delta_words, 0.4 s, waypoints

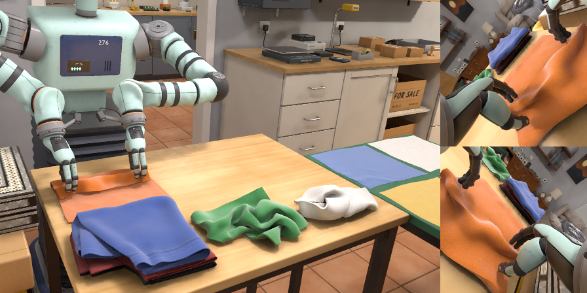R -340 479 907, -1 100 2, 58 2 -82, 41, tips 12 13 105, 18 66 105, 3 66 105. L -192 477 994, 0 100 1, -45 -1 89, 41, tips 13 -13 104, 18 -66 105, 3 -66 105. Base. Camera 1311, 2 37 93, 100 -6 0

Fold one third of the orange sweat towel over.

R left 1 down 16 away 1 tipaway 0 open 1t500500500i500499500m500499500 L left 1 down 17 open 1t500500500i500501500m500500500 B500500500
